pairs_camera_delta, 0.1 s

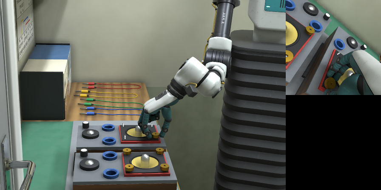R 38 118 1355, -3 94 34, -100 -1 -8, 23, tips 14 27 124, 24 65 125, 6 66 125, -10 41 58, -22 41 52. Base. Camera 697, 4 -94 -34

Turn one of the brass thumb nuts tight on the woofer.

position x=+0 y=+0 z=-2 rotation rx=+0.7 ry=-26.9 rz=-9.4 grip=+2 thumb thumb_x=+0 thumb_y=-1 thumb_z=+0 index index_x=+0 index_y=+1 index_z=+0 middle middle_x=+0 middle_y=+1 middle_z=+0 ring ring_x=+0 ring_y=+0 ring_z=+2 little little_x=+0 little_y=+0 little_z=+0 | base forward=+0 left=+0 turn_left=+0.0
